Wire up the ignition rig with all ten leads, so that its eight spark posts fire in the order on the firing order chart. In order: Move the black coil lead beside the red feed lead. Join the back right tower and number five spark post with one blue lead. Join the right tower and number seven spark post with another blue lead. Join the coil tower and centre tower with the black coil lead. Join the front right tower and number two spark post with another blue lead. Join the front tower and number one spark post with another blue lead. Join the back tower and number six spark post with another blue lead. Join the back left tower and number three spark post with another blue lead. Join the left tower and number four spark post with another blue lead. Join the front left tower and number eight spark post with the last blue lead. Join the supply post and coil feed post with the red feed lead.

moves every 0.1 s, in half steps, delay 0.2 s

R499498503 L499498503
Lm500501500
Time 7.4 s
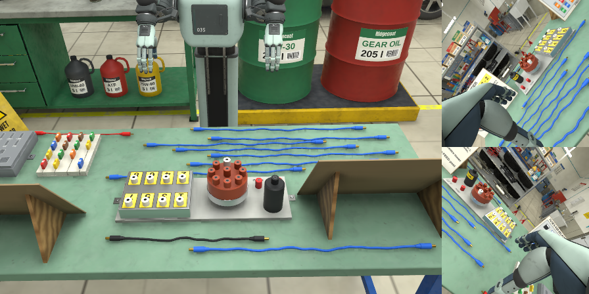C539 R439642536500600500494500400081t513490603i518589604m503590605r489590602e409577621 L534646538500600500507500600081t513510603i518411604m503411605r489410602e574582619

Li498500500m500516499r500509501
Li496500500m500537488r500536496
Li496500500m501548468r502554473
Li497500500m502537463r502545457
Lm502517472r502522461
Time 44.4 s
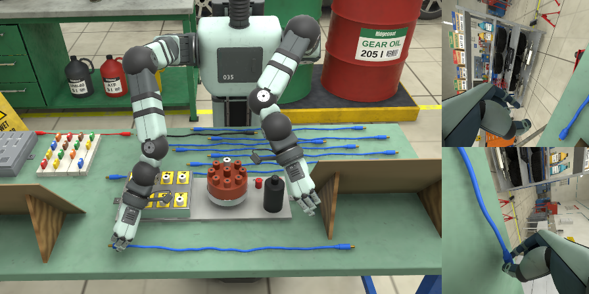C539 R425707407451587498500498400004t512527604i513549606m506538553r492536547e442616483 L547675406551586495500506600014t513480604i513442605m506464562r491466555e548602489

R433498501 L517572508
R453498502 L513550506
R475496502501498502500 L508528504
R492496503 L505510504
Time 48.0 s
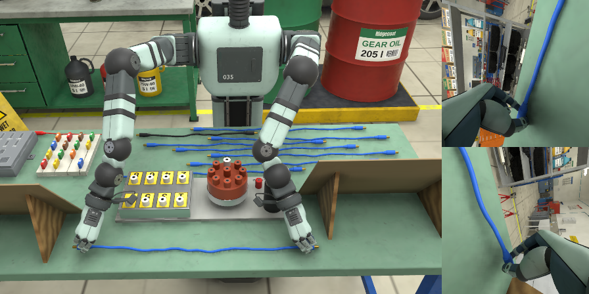C539 R404707406450587500501500400004t511527605i513549606m506538553r492536547e431618485 L550712408550586494500507600006t512475604i513449605m506464562r491466555e548624481

Lt501492498i501509497m500500499r500500499
Lt502484495i503517493m500500497r500500497
Lt503479492i504521490
Lt502486495i503514494m500500497
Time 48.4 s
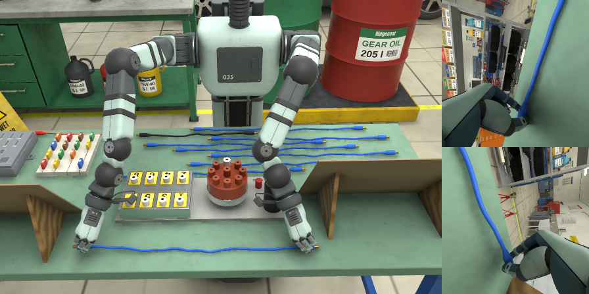C539 R404707406450587500501500400004t511527605i513549606m506538553r492536547e431618485 L550712408550586494500507600003t512473604i513451605m506464561r491466554e548624481

Lt501491497i501507497m500500497r500500498
Lr500500498
Lm500500497r500500498
Lr500500498
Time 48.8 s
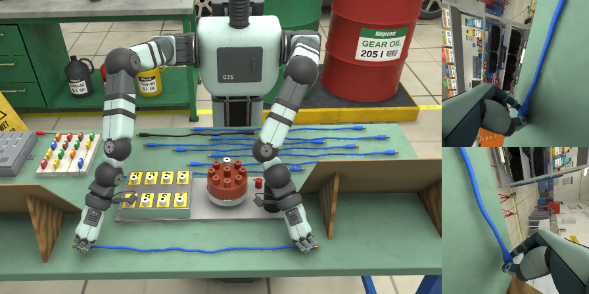C539 R404707406450587500501500400004t511527605i513549606m506538553r492536547e431618485 L550712408550586494500507600003t512473604i513450605m506464557r491466551e548624481

hold
Lt502492498m500500498r500499498
hold
R502488503 L501496502
R502476503499500503500 L499494503m500499499r500499499
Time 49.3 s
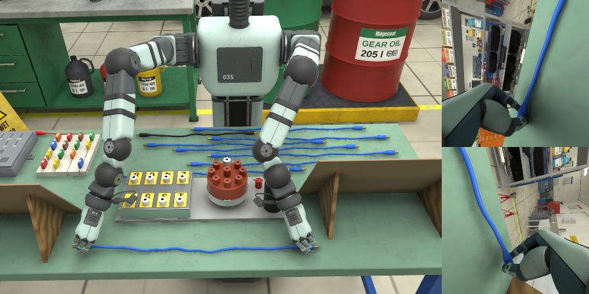C539 R404707406450587500501500400004t511527605i513549606m506538553r492536547e431618485 L550712408550586494500507600003t512473604i513450605m506464555r491465549e548624481

R501458502499502506500 L497488502
R502442503500500507500 L495482503
R504432502500500507500 L495480503
R502426503501500509500 L495478503
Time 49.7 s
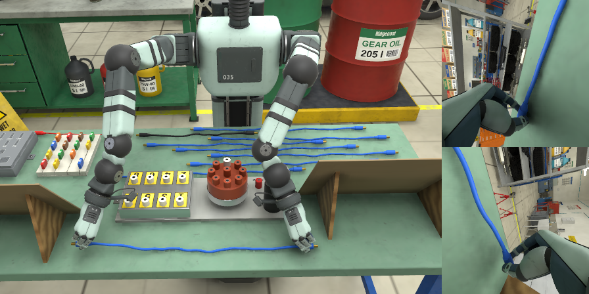C539 R404702406449586500501500400004t511527605i513549606m506538553r492536547e431615486 L550711408550586494500507600004t513473604i513450605m506463554r491464548e548623481

R502426503501500509500 L495478503
R501426502499500510500 L494478502
R501426502499502510500 L492480503
R501424502499502510500 L489482502
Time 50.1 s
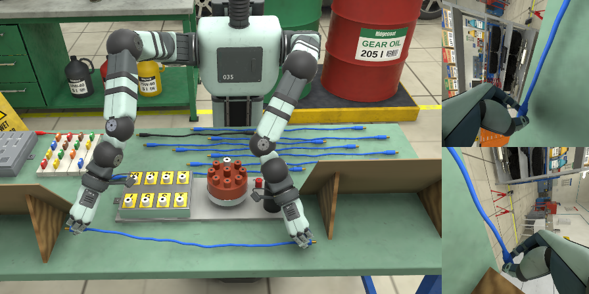C539 R405687406444583500501500400004t511527605i513549606m506538553r492536547e434606489 L548707408550586494500507600004t513473604i513451605m506463553r491464548e547620482

R499424503499500510500e511474512 L485486503499500503500
R497430502499500510500 L481488501500500507500
R497448502499500498500 L482492502500500514500
R498464501499500484500 L488494503498500523500
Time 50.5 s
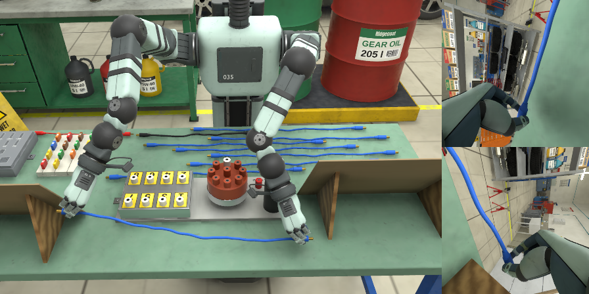C539 R404671406438578500501500400004t511527605i513549606m506538553r492536547e437598493 L545704408550587494500507600004t513473604i513451605m506463553r491464548e546618482

R501480502498498472500 L493496504499500527500
R500490500498498465500 L497496507498500530500
R500494500499498462500 L495496511497500531500
R501494497498498461500 L493494512498498533500t500491497i501508498m500499499r500500499
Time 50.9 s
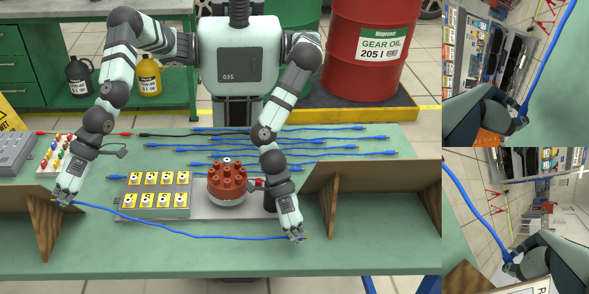C539 R404663406449586498501499400004t511527605i513549606m506538553r492536547e431595498 L542703408534594494498507600004t513473604i513451605m506463553r491464548e554614482

R504494495498498461500 L490492514498496533500
R504494495498496461500 L489490517498496533500
R507492496499496462500 L485486517495494532500
R508490497501496461500 L483482521497494531500
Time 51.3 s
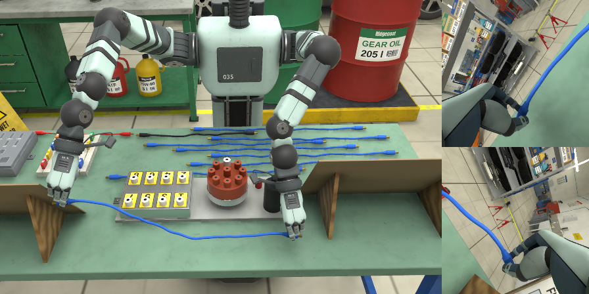C539 R405663405476597496503497400004t511527605i513549606m506538553r492536547e422599500 L539702410511599493494508600004t512473604i513450605m506462553r491464547e565610483

R509488496501494461500 L476476525497492531500
R511486495501494461500 L474470527495490532500
R512482497499494462500 L472464530495490532500
R513478498500496464500 L472458533494488530500
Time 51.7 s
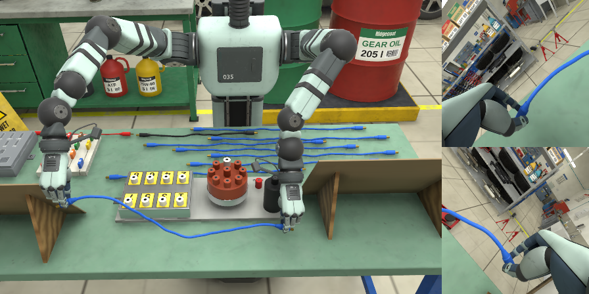C539 R407661403505600496505495400004t511527605i513549606m506538553r492536547e416605500 L533698415488599490487509599004t512473604i513450605m506462553r491464547e573607485

R516470502503494465500 L470442534494488528500e525480517
R518462505503494465500 L467428537494486528500e520474520
R517456508502494467500 L465418538493486526500e511466524
R518454512503494469500 L463412542492486524500e503460527
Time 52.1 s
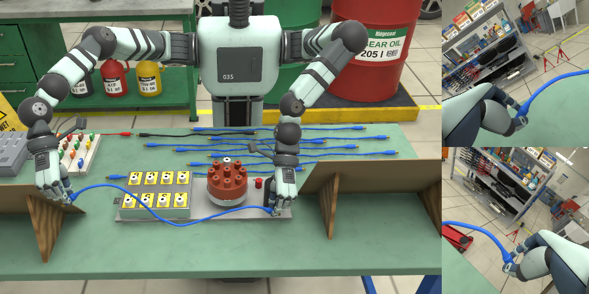C539 R410655403532595497508494400004t511527605i513549606m506538553r492536547e413611498 L526687421468593484476509597004t512473604i513450605m506462553r491464547e580602489

R518452512503494469500 L464408543495486525500
R520452513503494469500 L464408543495484525500t502492498i502510497
R524460518503492469500t504513496i502489497 L459416544492484524500
R525470524505492468500 L456424546491484525500t503492498i501509497
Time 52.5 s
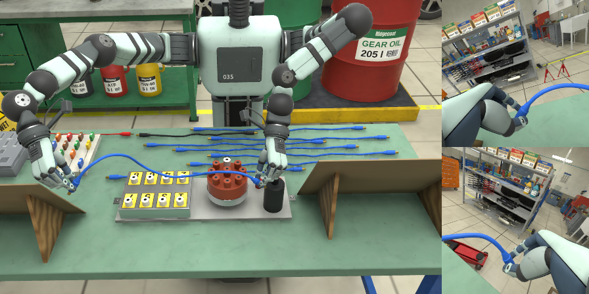C539 R413647404551586500511494401004t510527605i513549606m506538553r492536547e414614497 L518670428454586476465508594004t511473604i513450605m506462553r491464547e581594495

R529482533508494468500 L451434549490482528500
R535494542509492467500 L446444553488480529500i501508497
R537500548509492467500 L443450555488480529500
R538504549511494469500t502511496i502488495 L443458552488480529500
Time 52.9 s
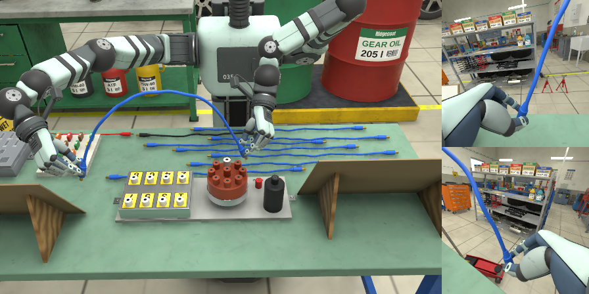C539 R420640410571570508516495401004t512528605i514550606m506538553r492536547e409616500 L506651439441571463451505587005t512473604i513451605m506462552r491464547e572583503

R536516551509502475500 L459478539491490525500
R534534552507510481500 L478500522493504519500
R532552556504522488500t502514495i501487495 L502530499499518513500
R530568557502532496500t502512497i501489497e438552591 L518554481502530506500
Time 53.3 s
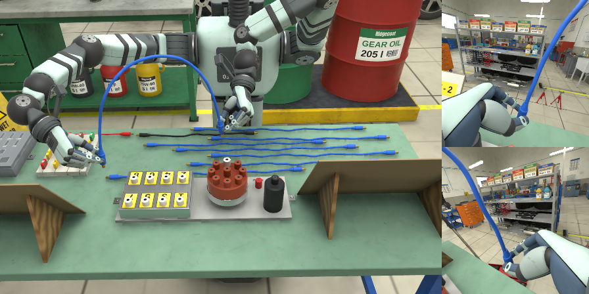C539 R426641419583554513517498402004t512527604i514550606m506538553r492536547e400619508 L496644447434557452442501581005t513473604i513451605m506462552r491464547e561580507

R529576558502536499500t502514496i501487496 L527566472502538503500t501489497i501510497
R527580559502536499500t502512496i502489496 L529568471502540503500t502487496i502512496
R527578559502536499500t502511497i502488496 L527566475502538503500t502484494i503514494
R524578554502536499500 L521562477499538503500t502483494i503517493
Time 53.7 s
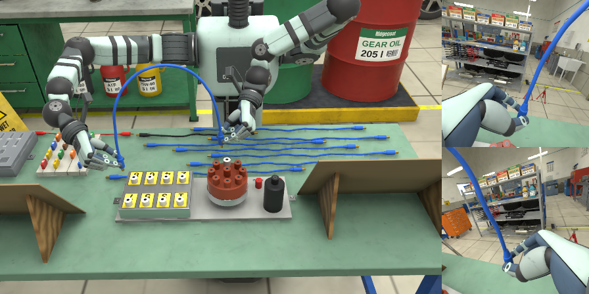C539 R432655429587549496496500400004t512528604i513550606m506538553r492536547e387629528 L497654445422553466459498591004t513473604i513451605m506462552r491464547e577590497

R518574538502536499500 L504552488499536503500t502481493i503519492
R515574523502534499500 L487544502499532503500t502480492i503520491
R512568511502530499500 L471536514501524502500t502482493i503518492
R508558502502526499500 L464528522501518502500t502487496i502513495
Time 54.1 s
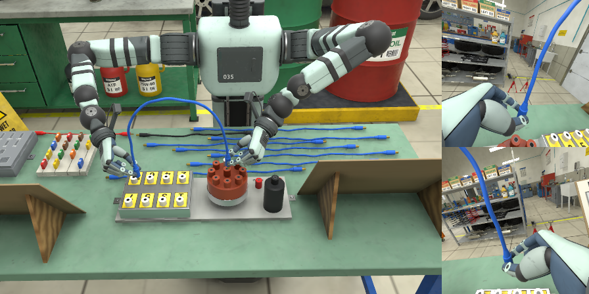C539 R438674439582548471466501406004t512527605i514550606m506538553r492536547e383639542 L500669441415552491487496599003t513472604i513451605m506462552r491464547e596611491

R506542501502518499500 L470518520501512502500t501493498i499508497
R506524501500510500500 L484512513500506500500t504493498i495508496
R504508502 L494504506i499508497
R502502503500502500500 L499500503500502500500
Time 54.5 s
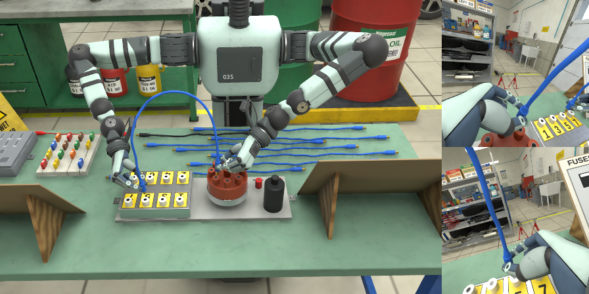C539 R439686439577548459451503413004t512527605i514550606m506538553r492536547e384640540 L494674444414552501498495600003t510472604i516451605m506462552r491464547e593614488

hold
L504500502
hold
hold
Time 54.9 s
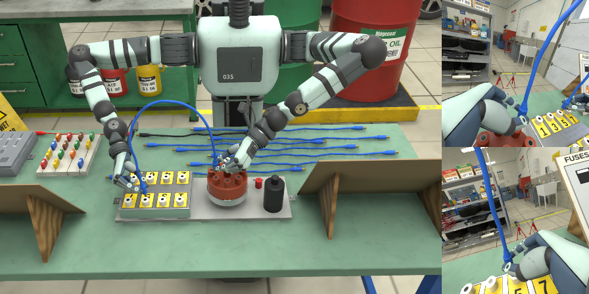C539 R439687439576548457449503414004t512527605i514550606m506538553r492536547e384640539 L493675445414552503500495600004t514473604i513450605m506462552r491464547e592614488

hold
R503496501
R504496499
L501498502t499492497
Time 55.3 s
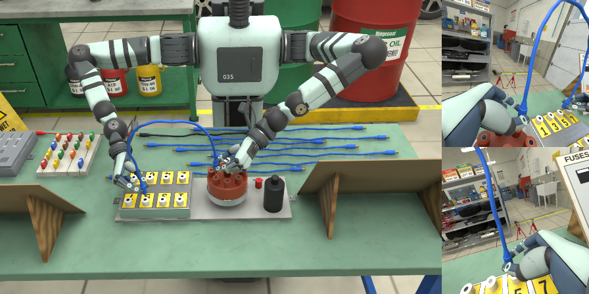C539 R439687439576548457449503414004t512527605i514550606m506538553r492536547e384639539 L493675445414552503500495600004t514473604i513450605m506462552r491464547e592615488

hold
hold
hold
R502498503
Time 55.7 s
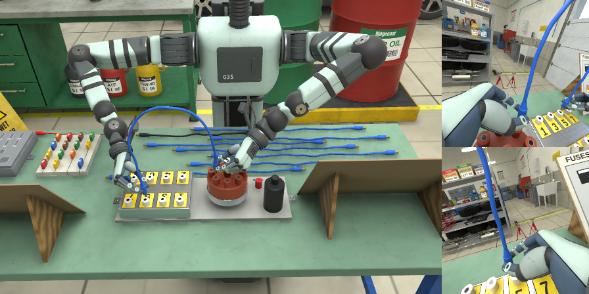C539 R439687438576548457449503414004t512527605i514550606m506538553r492536547e384639539 L493675445414552503500495600004t513473604i513450605m506462552r491464547e592615488

hold
hold
hold
hold
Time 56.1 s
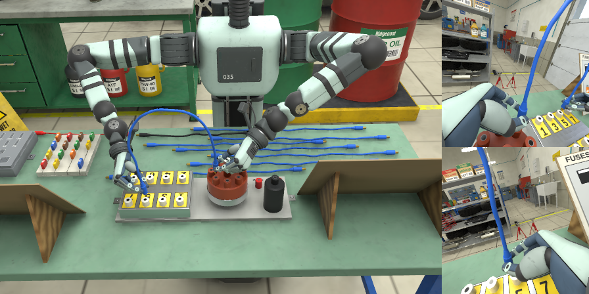C539 R439687438576548457449503414004t512527605i514550606m506538553r492536547e384639539 L493675445414552503500495600004t513473603i513450605m506462552r491464547e592614488

hold
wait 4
R501500502501500504500 L503504501
R501502502502500506500 L503512498
R501502502503500508500 L503516498
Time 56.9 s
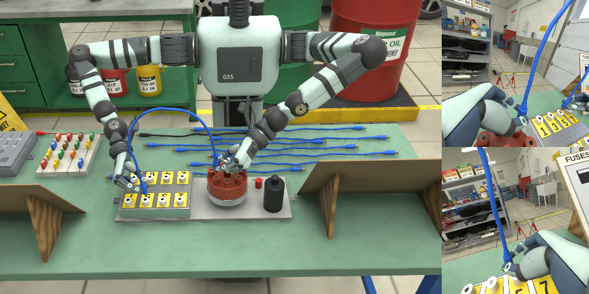C539 R439687438576548457449503414004t512527605i514550606m506538553r492536547e384639539 L493675445414552503500495600004t513473603i513450605m506462552r491464547e592614488

R501502502501500509500 L503514501497500499500
R501500502501500509500 L502512506489500498500
R499500503502502506500 L499510510482500495500
R499500503 L500508507488500496500
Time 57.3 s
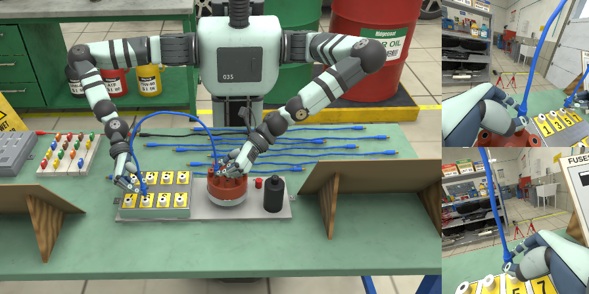C539 R439688438573553458449501414004t512527605i514550606m506538553r492536547e384639538 L493679444415552502500497600004t513473603i513450605m506462552r491464547e592617487

R501500502501500502500 Lt500491498i502510497
Lt500489497i502512496
Lt500486496i502514495
Lt501484494i502516493
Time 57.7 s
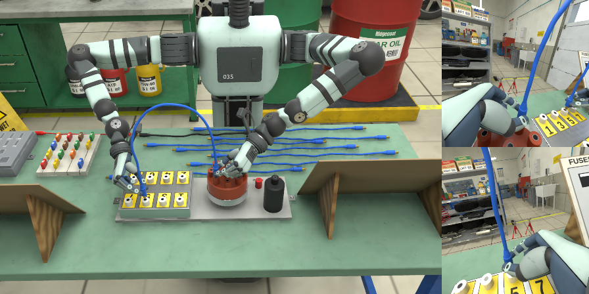C539 R439688438572556458449501414004t512527605i514550606m506538553r492536547e384639538 L493680445416554498500504600004t513473604i514451605m506462552r491464547e591618486

Lt501483494
Lt501481493i503519492
Lt501480492i504519491
hold
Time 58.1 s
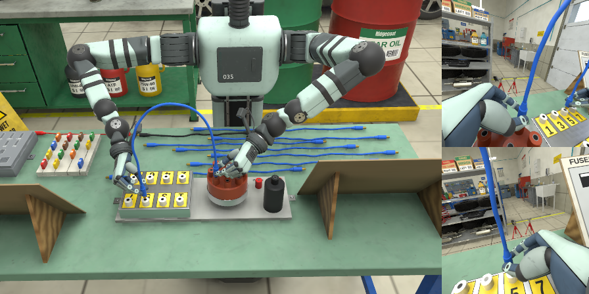C539 R439689438572556458449501414004t512527605i514550606m506538553r492536547e384639538 L493680445416554498500504600004t513473604i513451605m506462552r491464547e591618486

hold
hold
hold
hold
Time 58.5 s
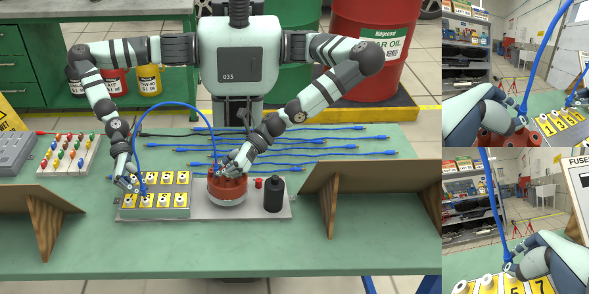C539 R439688438572556458449501414004t512527605i514550606m506538553r492536547e384639538 L493680445416554498500504600003t512473604i513451605m506462552r491464547e591618486

hold
L502508503
R504500502 L503516505502500499500e502516496
R504506502 L504522507
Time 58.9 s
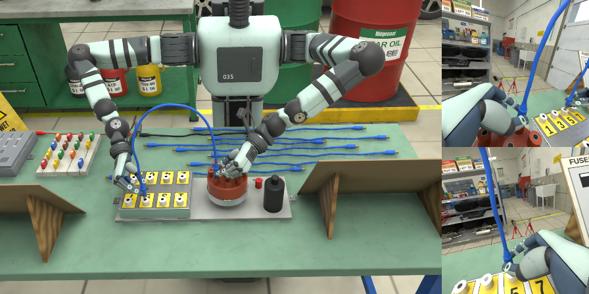C539 R439688438572556458449501414004t512527605i514550606m506538553r492536547e384639538 L493680445416554498500504600003t512472604i513451605m506462552r491464547e591618486

R502510503 L506528508502500496500
R501512502498500501500 L506526508
R501512502 L504524507
R501510502t501513496i501487495 Lt500482493i504521491
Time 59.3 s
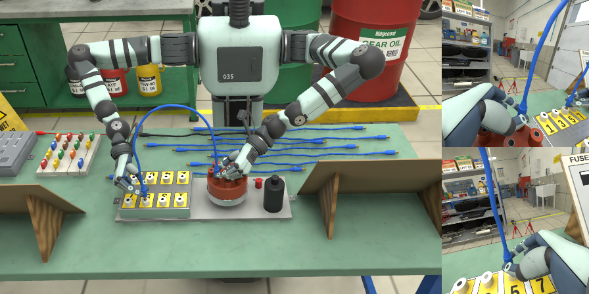C539 R439690439572556458449501414004t512527605i514550606m506538553r492536547e384639537 L493682445416554497499504600003t515471603i513450605m506462552r491464547e592621485

Rt500515495i502485494
R502508503501500502500t499517494i502483493
Rt500519493i503480492
Rt500521492i503478491
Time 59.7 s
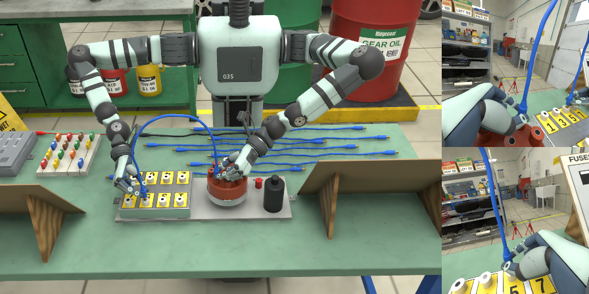C539 R439691438571555457449499414004t515528605i514550606m506538553r492536547e384639537 L493683445416554497499504600003t515471603i514450605m506462552r491464547e591621485

Rt500523490i504476489
hold
hold
Rt499522491
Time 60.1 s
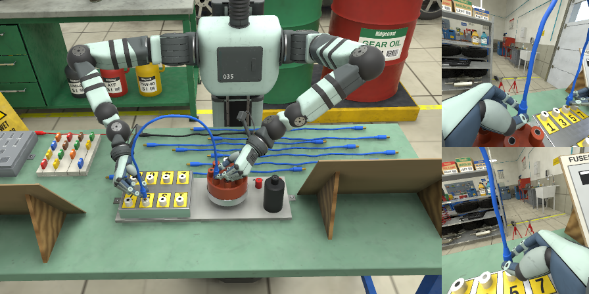C539 R439691438571555457449499414003t515529604i514550606m506538553r492536547e384639537 L493683445416554497499504600003t515471603i514450605m506462552r491464547e591621485

hold
R502504503 L503514508
R502498503 L503508505
R501492502 L502502503
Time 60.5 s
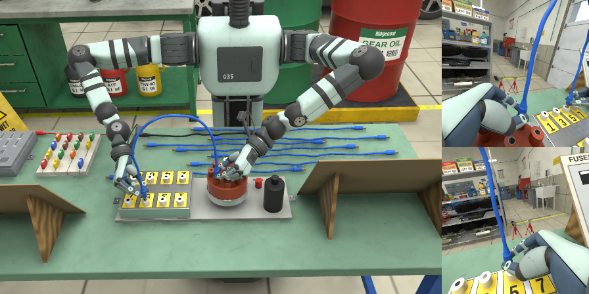C539 R439691438571555457449499414003t515529604i515550606m506538553r492536547e384639537 L493683445416554497499504600003t515471603i514450605m506462552r491464547e591621485

R503488501 L502498503
R503486501t500516494i502481492 L502496503
Rt501509497i501488495
Rt503509497i501487495
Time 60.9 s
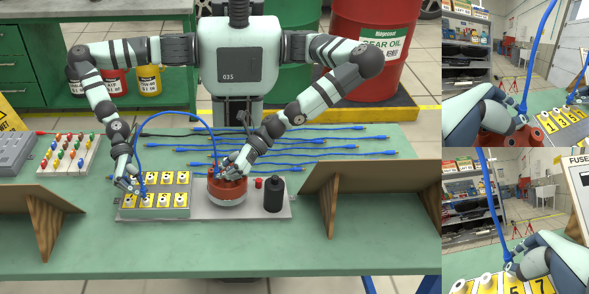C539 R439689438571556457449500414003t510529604i515550606m506538553r492536547e384639538 L493682445417555498500503600003t514472604i513450605m506462552r491464547e591620486

Ri501488496
Rt504512497i501489496
hold
hold
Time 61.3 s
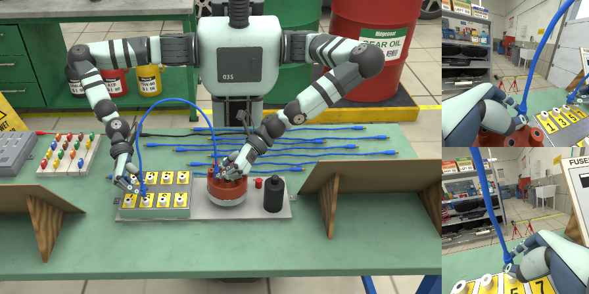C539 R439689438571556457449500414004t510527604i514549606m506538553r492536547e384639538 L493682445417555498500503600003t513472603i513450605m506462552r491464547e591619486

R502496503508498497500 Lt503481492i504520491
R502494503516496494500
R502494503512496497500
hold
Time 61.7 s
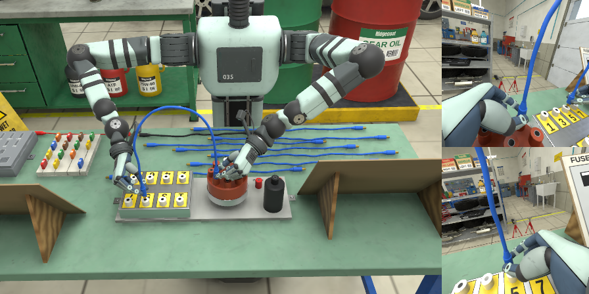C539 R439688438573556462450506414004t511527605i514549606m506538553r492536547e384638538 L493682445417555498500503600003t514472603i513450605m506462552r491464547e591619486

hold
hold
hold
R503500501
R503502498
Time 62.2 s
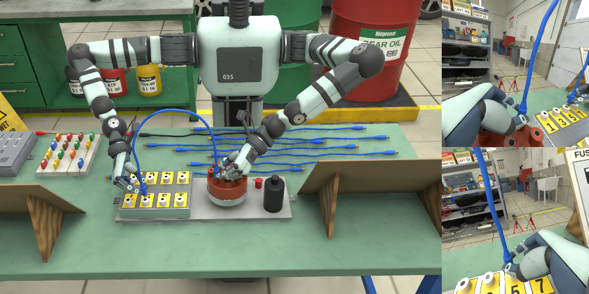C539 R439688439574557463451508413004t511527605i514549606m506538553r492536547e384638537 L493682445417555498500503600003t514472603i513450605m506462552r491464547e591619486

R502508499
R501510502498500501500
R502512503494500502500
R503510505491500501500
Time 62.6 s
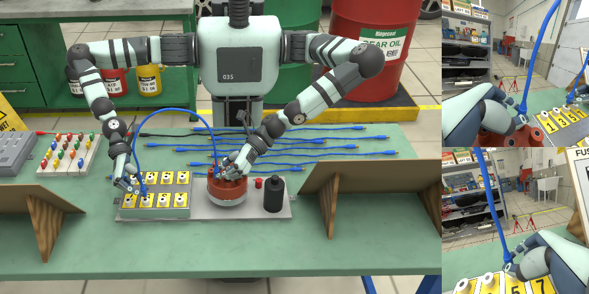C539 R439690438574557463451508413004t511527605i514549606m506538553r492536547e384638536 L493682445417555498500503600003t514472603i513450605m506462552r491464547e591619486

R502508506494500502500
Rt502515495i502487495
Rt502517494i502485494
Rt503519493i503483493
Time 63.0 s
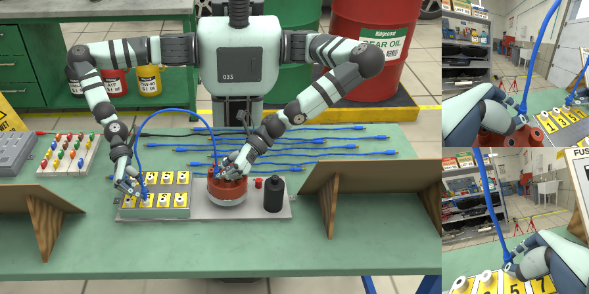C539 R439691438573556461451503413004t512527605i514549606m506538553r492536547e384638536 L493682445417555498500503600003t514472603i513450605m506462552r491464547e591619486

Rt503521492i504480492
R503506505t503523491i504478490
R503512505503500501500t502523490i502477489
R504520509
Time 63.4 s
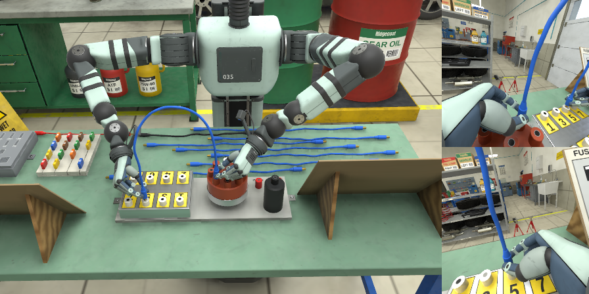C539 R439691438573556460451503413003t512528604i513549606m506538553r492536547e384638536 L493682445417555498500503600003t514472603i513450605m506462552r491464547e591619486

R503524512504500502500
R501528512
R502526511506500501500
hold
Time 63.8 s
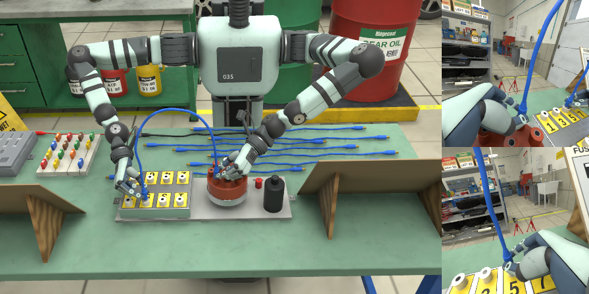C539 R439693439573556460450503413003t513529604i516550606m506538553r492536547e384639536 L493682445417555498500503600003t514472603i513450605m506462552r491464547e591620486

hold
Rt501520492 Lt504481492
hold
hold
